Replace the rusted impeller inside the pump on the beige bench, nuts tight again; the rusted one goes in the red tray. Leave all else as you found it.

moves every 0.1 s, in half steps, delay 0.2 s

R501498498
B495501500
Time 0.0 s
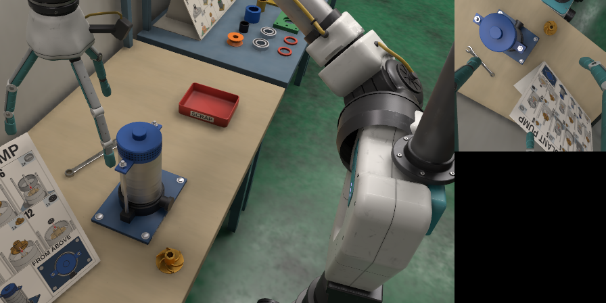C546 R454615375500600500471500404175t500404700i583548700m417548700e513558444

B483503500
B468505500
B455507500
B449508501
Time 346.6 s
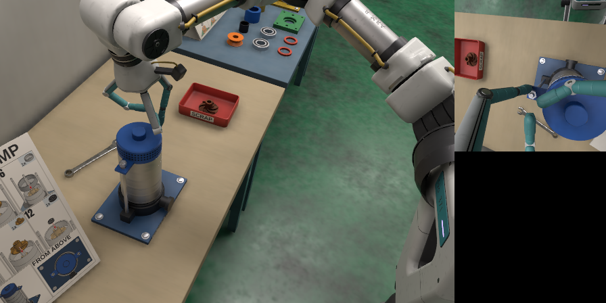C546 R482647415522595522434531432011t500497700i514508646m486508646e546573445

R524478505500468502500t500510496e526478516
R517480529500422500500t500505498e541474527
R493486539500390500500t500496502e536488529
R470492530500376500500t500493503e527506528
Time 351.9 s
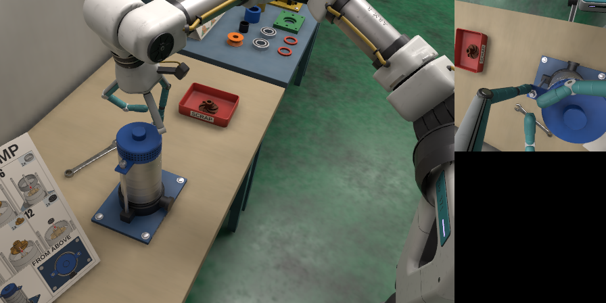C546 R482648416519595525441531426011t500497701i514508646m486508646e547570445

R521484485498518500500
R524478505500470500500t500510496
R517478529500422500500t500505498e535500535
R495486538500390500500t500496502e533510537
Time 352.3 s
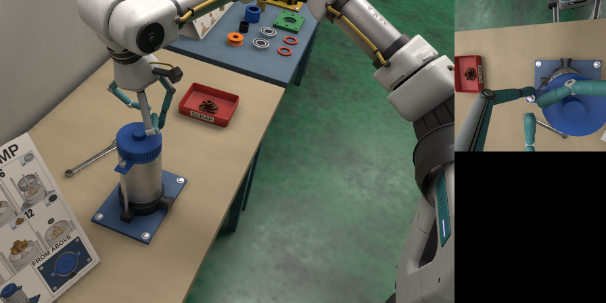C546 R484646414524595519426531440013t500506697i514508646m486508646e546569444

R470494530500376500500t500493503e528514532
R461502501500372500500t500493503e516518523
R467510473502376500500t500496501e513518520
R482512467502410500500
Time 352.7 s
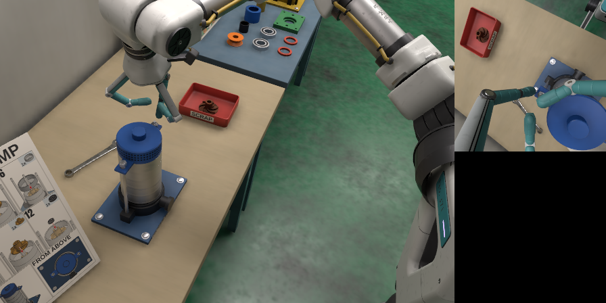C546 R480645420506595530481530407010t500502699i514508646m486508646e552570449

R496512476
R509508486
R518504488500498500500
R517500492500520502500
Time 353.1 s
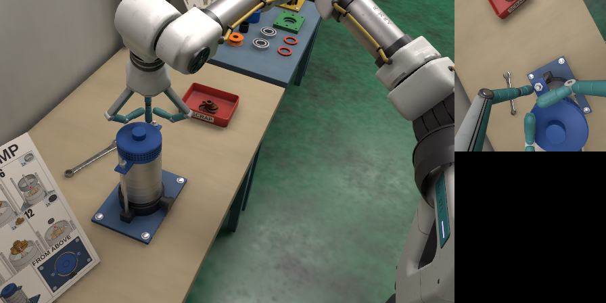C546 R477647416495595531517531407009t500500699i514508646m486508646e552571451

R512498497500540500500
R508498500500556500500
R508498498500564500500t500505498e479498480
R507498496500566500500t500506498e478492476
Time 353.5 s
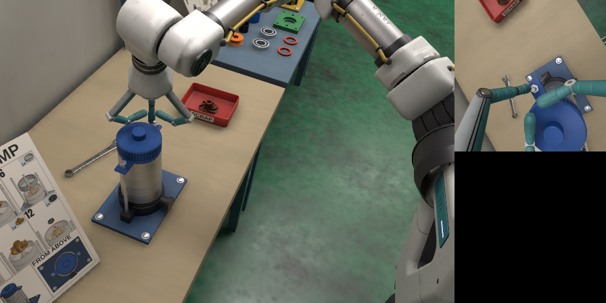C546 R479647416499595531502531405011t500496701i514508646m486508646e551572450

R507498494500566500500t500507498
R507498494500566500500t500508498
R506498492500566500500t500508497
R504498491500566500500t500509497
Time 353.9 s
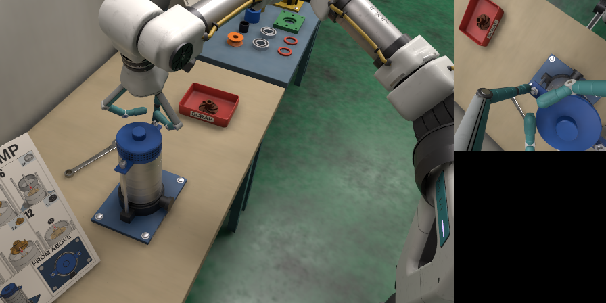C546 R480647416509595530472531409011t500496701i514508646m486508646e549570448

R502496489500566500500t500509496
R499496488500566500500t500510496e484500483
R499496488498564500500e489496486
R510490483498546500500t500511496e497494495
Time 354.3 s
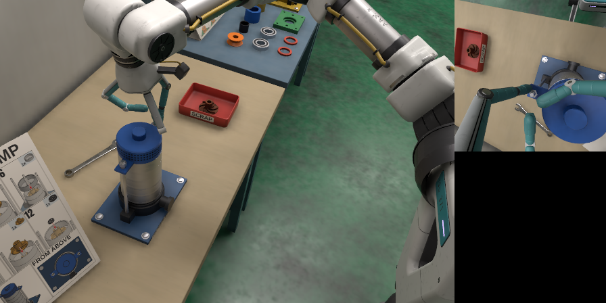C546 R481647416519595525441531426011t500497701i514508646m486508646e547571445

R521484485500520500500t500511496
R524478505500470500500t500510496
R517478529500424500500
R495486538500390500500t500496502e533506535
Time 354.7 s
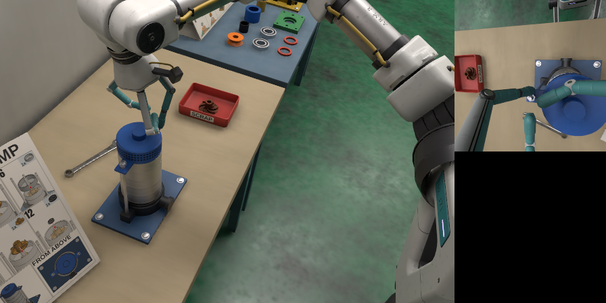C546 R483646414524595520426531440013t500506698i514508646m486508646e546569444

R472494529500376500500t500493503e526514531
R463502499500372500500t500493503e513516520
R467510473502376500500t500496501e513518520
R480508470502410500500
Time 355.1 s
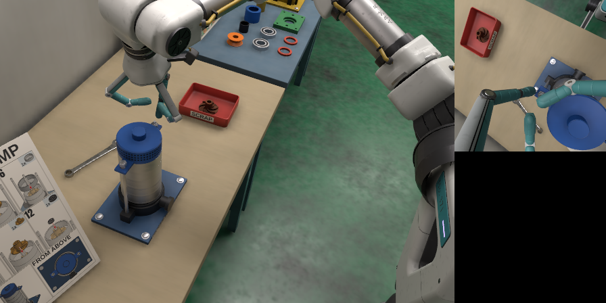C546 R480645420506595530481530407010t500502699i514508646m486508646e551570450

hold
R498500490
hold
hold
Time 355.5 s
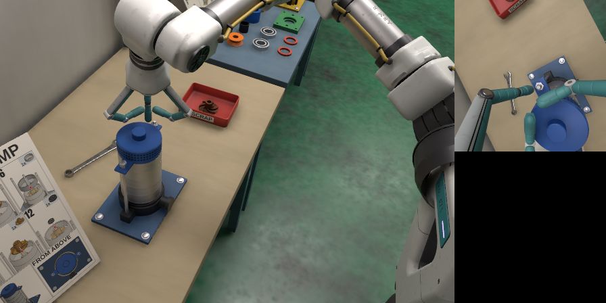C546 R477646416495595531517531407009t500500699i514508646m486508646e552572451

hold
R503502497
R507506496
R513506493
R518502490500502500500
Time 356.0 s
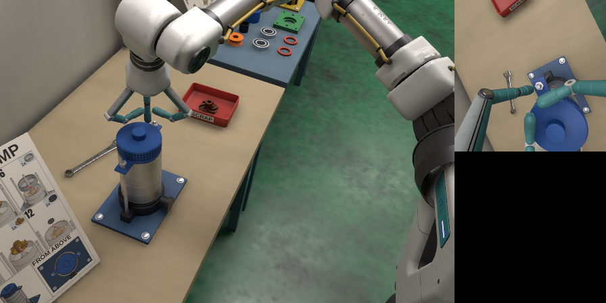C546 R477647416494595530518531407009t500500699i514508646m486508646e552572451

R517498492500520500500
R511498495500540500500
R510498498500556500500t500503499
R508498498500562500500t500505498
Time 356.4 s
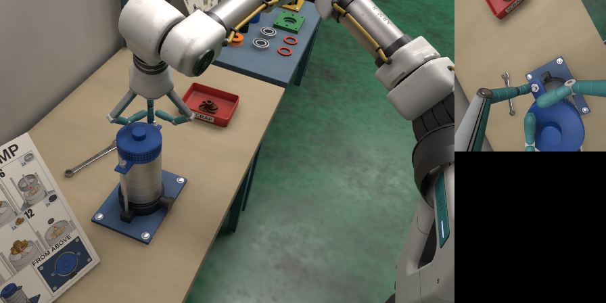C546 R478647416497595531510531405012t500496701i514508646m486508646e552572451

R507498496500566500500t500506498e478492476
R507498494500566500500t500507498
R506496492500566500500t500508498
R504496491500566500500t500509497
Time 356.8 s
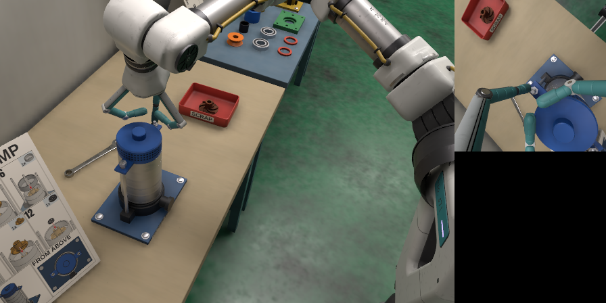C546 R480647416508595530476531408012t500496701i514508646m486508646e549571448

R502496491500566500500
R502498489500566500500t500510496
R499498488500566500500t500510496
R499496488500562500500t500511496e489498486
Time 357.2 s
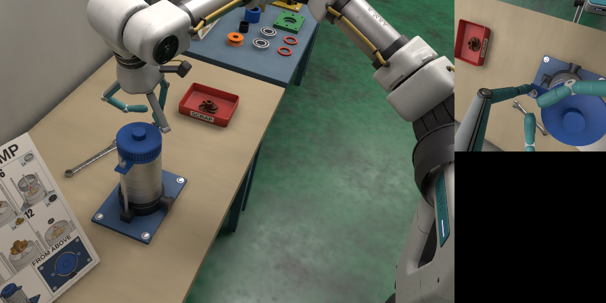C546 R481647416518595525444531423011t500497701i514508646m486508646e546571445

R510490483500544500500
R522482480498518500500t500512495
R526478498498470500500t500511495
R517480527500424500500t500507497e535500535
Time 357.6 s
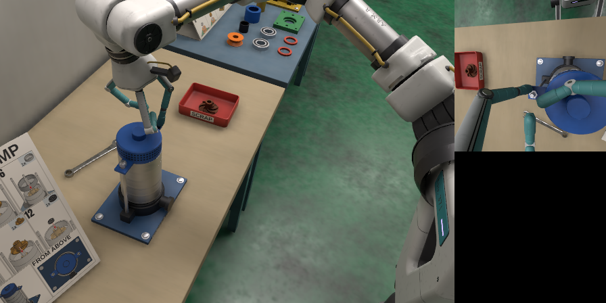C546 R482647415524595520426531441009t500499700i514508646m486508646e545570444

R495488538500390500500t500495502e533506535
R472492529500376500500t500492503
R463502501500372500500t500492503
R467510475502376500500
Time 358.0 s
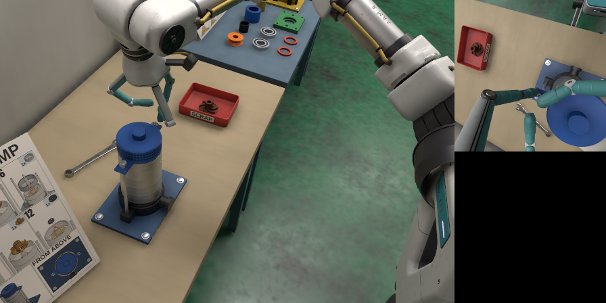C546 R482644419511595528464530412011t500504698i514508646m486508646e551570449

R482514469502410500500e508518515
R496512476e506508509
R508508484
R516504490500498500500
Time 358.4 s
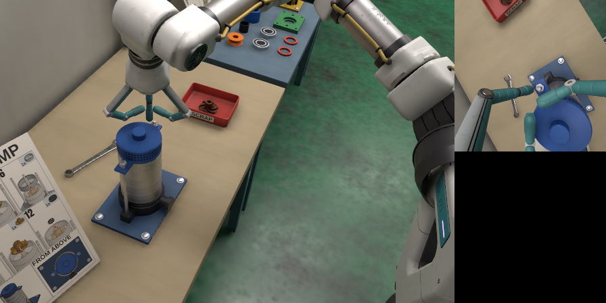C546 R477646416496595530514531406009t500500699i514508646m486508646e552572451

R515500492500518500500
R512498497500540500500
R510500498500556500500t500504499
R508498498500564500500
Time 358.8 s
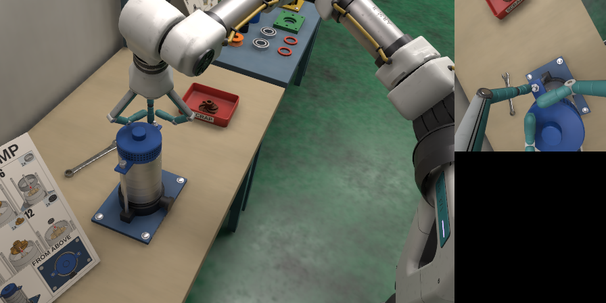C546 R478647415495595531513531406011t500496701i514508646m486508646e553572452

R507498496500566500500t500506498e476496477
R507498494500566498500t500507498e478494476
R506498492500566500500t500508497
R504498493500566500500t500509497
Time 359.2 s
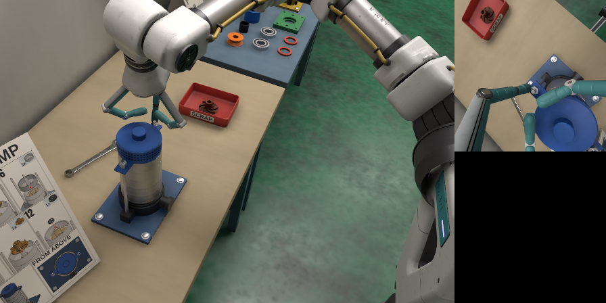C546 R480647416506595530480531407012t500496701i514508646m486508646e550572449

R504496491500566500500
R502496489500566500500t500510497
R499496488500566500500t500510496
R499496486500564500500e486498485
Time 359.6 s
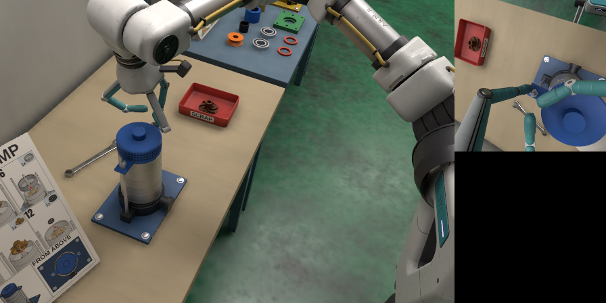C546 R481647416517595526448531420011t500497701i514508646m486508646e547571446

R510490483500546500500t500511496
R521484485500520500500t500511496
R524480505500470500500t500510496
R517482529500424500500
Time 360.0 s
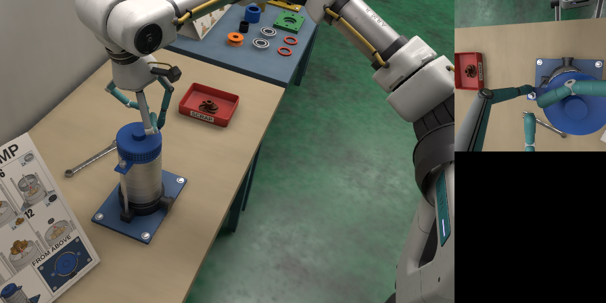C546 R483647414524595520426531440009t500501700i514508646m486508646e545571444

R495486538498390500500t500495502e533506535
R472492529500376500500t500492503
R463502501500372500500
R467510473502376500500e513518520
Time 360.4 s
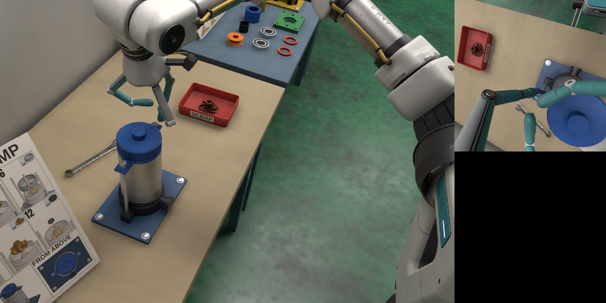C546 R482645419511595528464530412011t500504699i514508646m486508646e551570449

R480508470502410500500
R491502478
hold
hold
